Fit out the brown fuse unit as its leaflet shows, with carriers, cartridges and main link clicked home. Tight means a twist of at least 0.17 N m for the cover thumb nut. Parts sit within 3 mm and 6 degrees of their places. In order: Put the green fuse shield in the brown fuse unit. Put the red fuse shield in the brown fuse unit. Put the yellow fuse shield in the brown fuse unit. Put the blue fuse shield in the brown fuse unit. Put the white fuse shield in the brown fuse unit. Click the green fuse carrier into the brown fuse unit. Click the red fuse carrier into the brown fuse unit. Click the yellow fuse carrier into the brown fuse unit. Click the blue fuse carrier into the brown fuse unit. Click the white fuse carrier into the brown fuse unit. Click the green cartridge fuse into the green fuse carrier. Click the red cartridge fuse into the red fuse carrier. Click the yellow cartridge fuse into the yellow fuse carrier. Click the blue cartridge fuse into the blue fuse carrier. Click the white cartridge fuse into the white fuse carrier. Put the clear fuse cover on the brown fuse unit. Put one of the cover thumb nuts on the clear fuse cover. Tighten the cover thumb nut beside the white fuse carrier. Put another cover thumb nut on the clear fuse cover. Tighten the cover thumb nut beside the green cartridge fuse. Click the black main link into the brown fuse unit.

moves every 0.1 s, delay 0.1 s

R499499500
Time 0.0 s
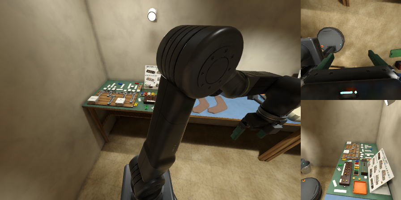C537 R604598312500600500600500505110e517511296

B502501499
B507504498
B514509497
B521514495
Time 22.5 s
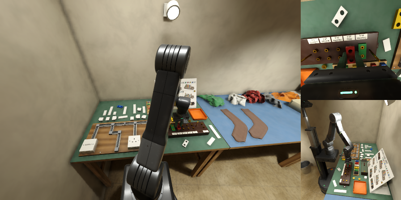C537 R555659375500600500400500493025e519524337

R500506499
R499506499
R499506499
R499509499
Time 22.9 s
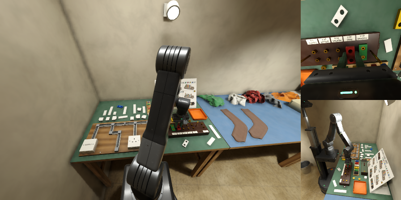C537 R555661375501600500400501493025e519525339

R499510499
R499511499
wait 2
R499505499
R499500499
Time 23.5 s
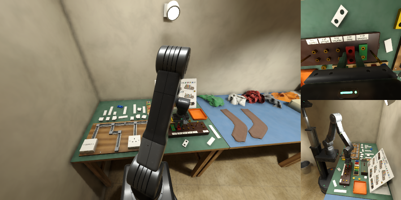C537 R555661375501600500400501493025e519525339

R499498499
hold
hold
hold
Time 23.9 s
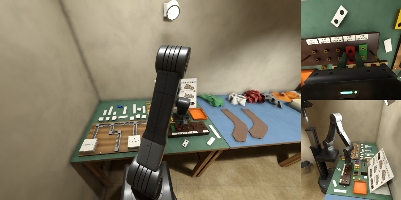C537 R555660375500600500400500493025e519525338

hold
R499501499
R499502499
R500502499
R500503500
hold
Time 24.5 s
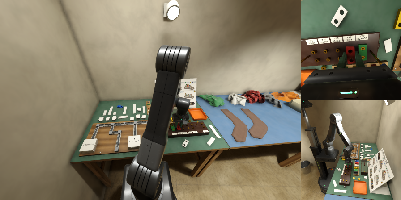C537 R555661375500600500400500493025e520525339

R499501500
R499500500
R499501500
R499502500
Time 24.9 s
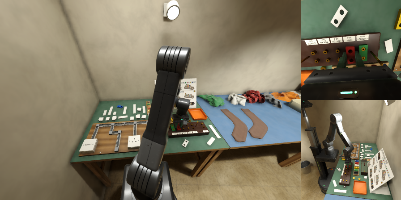C537 R555662375500600500400500493025e520525339

R499502500
R499502500
R499502500
R499502500
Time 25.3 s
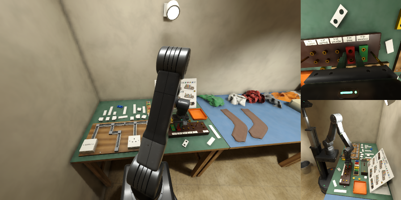C537 R555663375500600500400500493025e520526340

R499502500
R499502500
R499502500
R499502500
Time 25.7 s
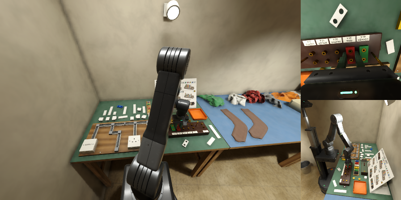C537 R555664375500600500400500493025e520526341

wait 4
R500503501
R500502500
R499502499
hold
hold
R498502499
R497503500
hold
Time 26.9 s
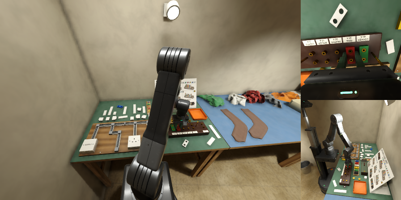C537 R555664375500600500400500493025e520526341

R498502500
R498502501
R498502502
hold
R499502502
R500502502
hold
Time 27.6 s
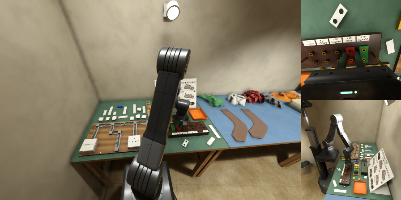C537 R555664375500600500400500493025e520526341

R501503501
hold
R501502501
R501502500
R500502499
R500502498
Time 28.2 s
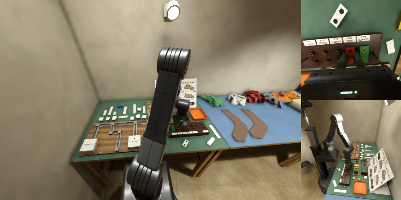C537 R555664375500600500400500493025e521526341

R499502498
R497502497
hold
R497503497
R496503498
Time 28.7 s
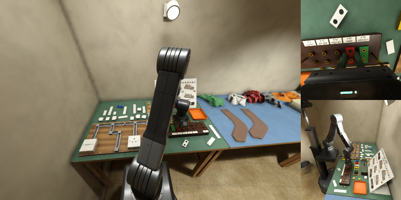C537 R555664375500600500400500493025e520526340

R496502499
R495502499
R495502500
R494503500
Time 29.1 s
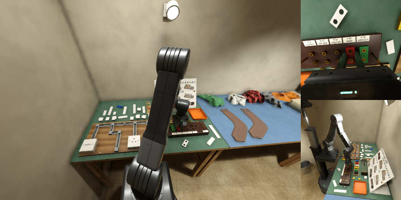C537 R554664375501600500400501493025e519526340

R495502500
R497502500500499501500
R500503499
R501503499
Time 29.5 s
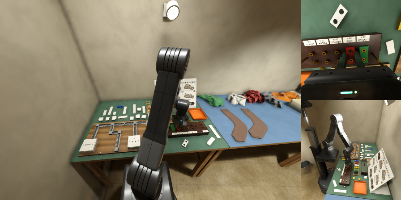C537 R555664375500600500400500492025e520526341

R503502498
R503502498500501500500
R502503498500502500500
R501502499
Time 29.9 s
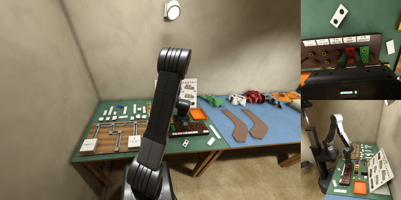C537 R556664375500600500400500493025e521526340

R500502499
hold
R501503499
R502503500
R503502501
hold
R504502501
R503503501
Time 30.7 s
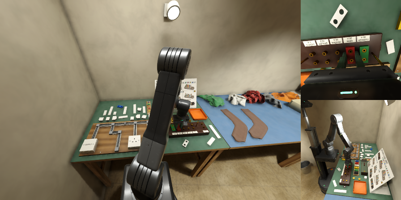C537 R556664375500600500400500493025e521526341

R501503500501500500500
R500503500
R500502500501499500500
hold
hold
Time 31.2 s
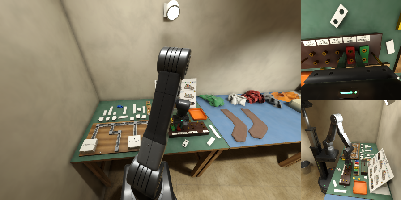C537 R555664375500600500400500492025e521526340

R501501500
R503500500
R504499501
R505500501
R506501501
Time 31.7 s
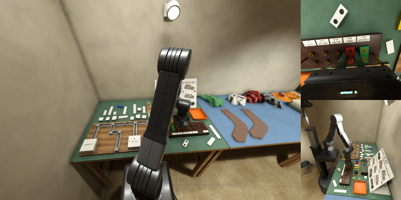C537 R556664375499600500400499493025e522526340

hold
R505502501
R502502500500501499500
R500502500500502499500
R498502499
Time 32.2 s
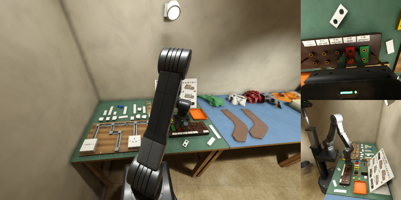C537 R555664375499600500400499493025e521526341

R497502499
R496502498
R496502498501499501500
R497503498
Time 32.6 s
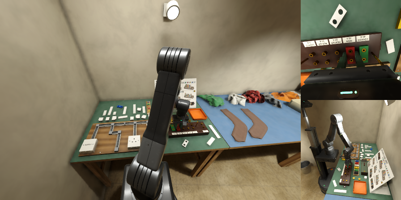C537 R554664375500600500400500494025e520526340

hold
R498502498500500500500
hold
R498502497
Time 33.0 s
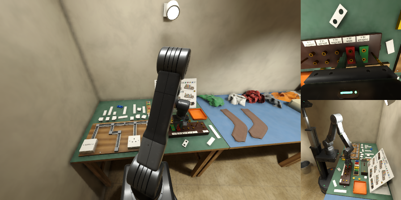C537 R555664375500600500400500493025e520526340

R498503496500500501500
R498503495
R498502495
R498502493
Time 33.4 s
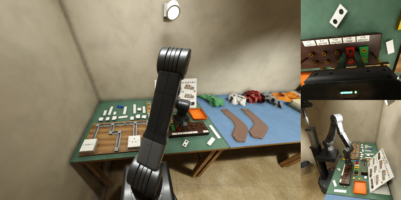C537 R555664374500600500400500493025e520526340

R498502492
R497503491
R497503494
R498504496499500500500
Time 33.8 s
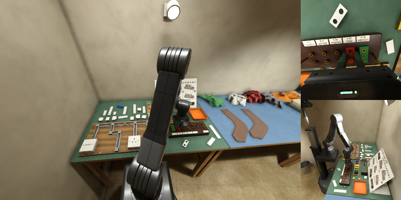C537 R555664374500600501400500493025e520526339

R498504497
R498503498
R499502499
R499500500
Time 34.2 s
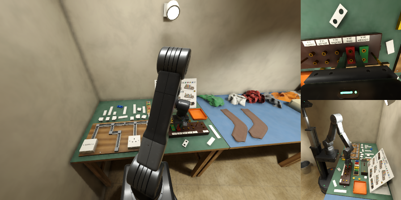C537 R555664375500600501400500493025e520526340

hold
R499500500
R500501500
R499502499
R498502498
hold
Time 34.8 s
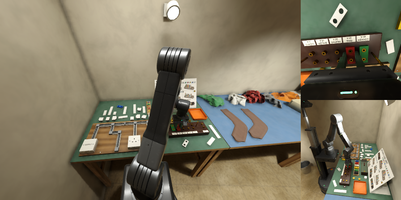C537 R555664375500600501400500493025e520526340

R497502498
R496502498
R495502497
R494503497
R493503498
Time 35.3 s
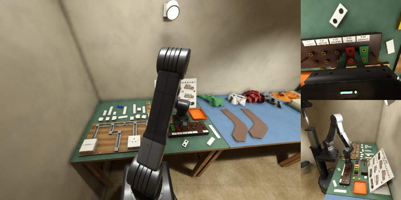C537 R554664375500600501400500493025e520526340

hold
R495502498
R498502498
R501503498500499501500
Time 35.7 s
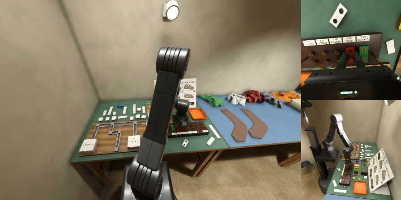C537 R554664375501600501400501493025e519526340

R502503498
R503502499
R503502499
hold
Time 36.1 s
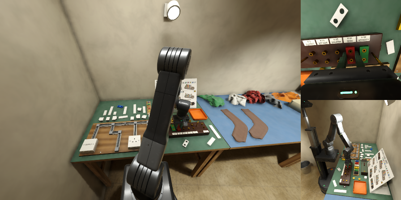C537 R556664375500600501400500492025e521526340

R501503499500501500500
R500502499
R500502500
hold
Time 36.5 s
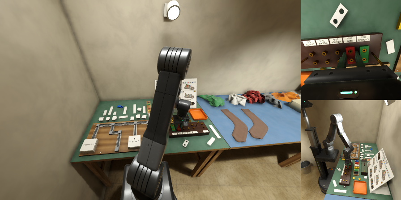C537 R555664375500600501400500493025e521526340

hold
R499502501
R499502502
R499503502
R498502503
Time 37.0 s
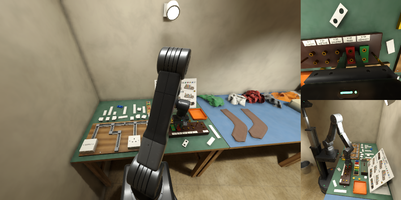C537 R555664375500600501400500493025e521526341

R498502504500500500500
R498502505
hold
R499502504
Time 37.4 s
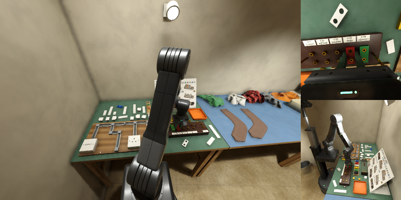C537 R555664376500600500400500493025e520526341

R499502502
R500502500
R500502498
R501502497
R500502496
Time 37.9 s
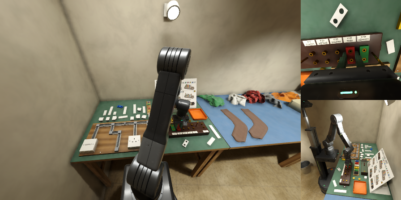C537 R555664375500600500400500493025e521526340

R500503496500501500500
R500502497
R499502498
R500502498
R501503498
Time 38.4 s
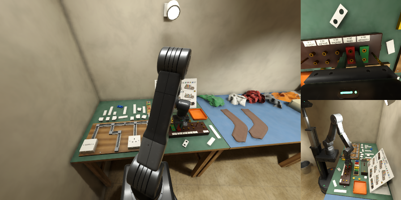C537 R555664374500600500400500493025e521526340

R501502499
hold
R503502500
R504502501
hold
R504503502
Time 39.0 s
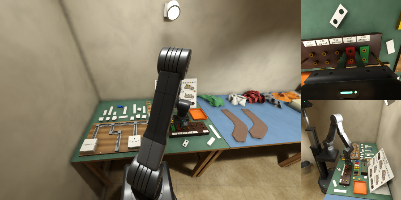C537 R556664375500600500400500493025e521526341

R502502501500499500500
R500502501500498499500
R498502500500497499500
R497502499
R497503498500500500500
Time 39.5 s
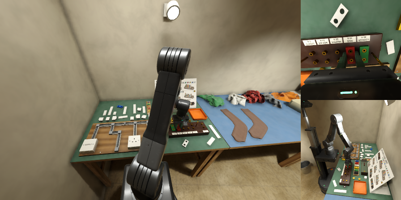C537 R555664375500600500400500490025e520526340

hold
R498502498
hold
R499502498
R499502499
R500502499
R500502498
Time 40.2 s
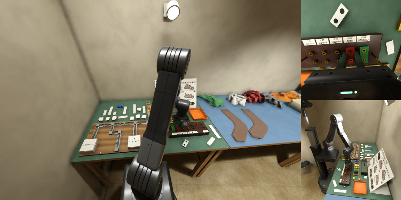C537 R555664375500600500400500491025e521526340

R501503498
R502502499
R503502498
R503502498
R504502498
R505502497
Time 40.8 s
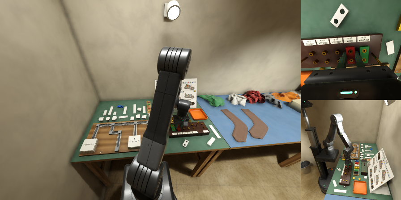C537 R556664374500600500400500491025e521526340

hold
R503503498500501500500
R500502499
R498502499500501499500
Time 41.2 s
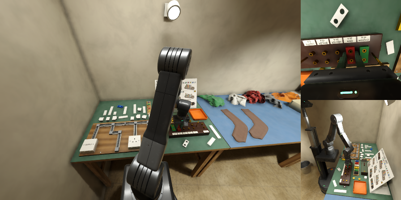C537 R556664375499600500400500492025e521526340

R496502500500502499500
R496502500
R497503500
hold
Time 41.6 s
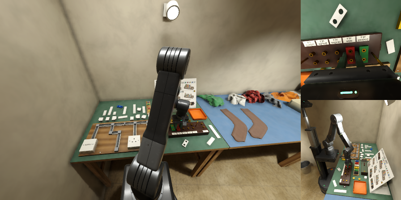C537 R554664375500600500400501494025e520526341

R498502499500499501500
hold
R498502498500499500500
hold
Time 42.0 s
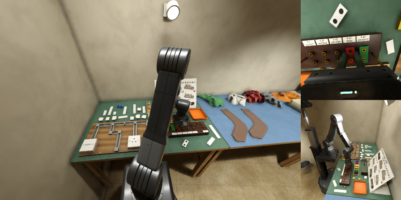C537 R555664375500600500400500493025e520526340

hold
R499499499500500500500
hold
hold
hold
R499500499500500500510
R499500499500500500504
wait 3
